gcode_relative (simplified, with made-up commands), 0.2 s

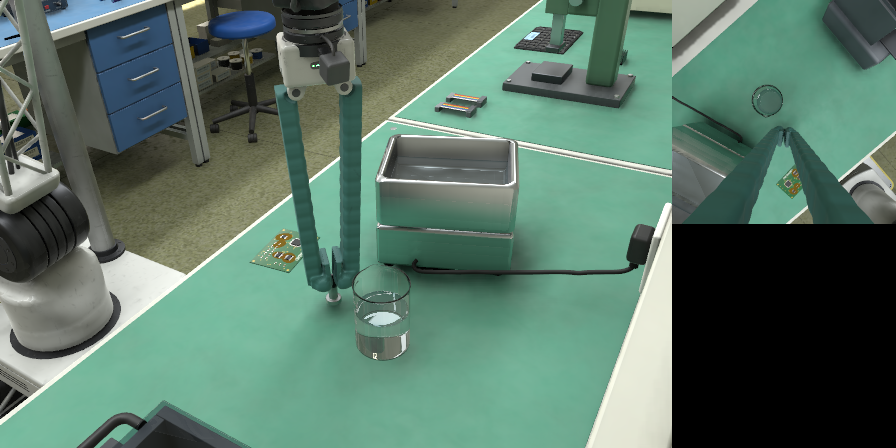R 664 66 64, 0 0 -100, -74 -67 0, 2. Camera 1051 -475 566, -48 69 -55, 84 54 -6

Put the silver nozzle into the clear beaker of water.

G91 G1 X7.5 Y-1.8 Z36.8 A0.0 B0.0 C0.0 S0.3
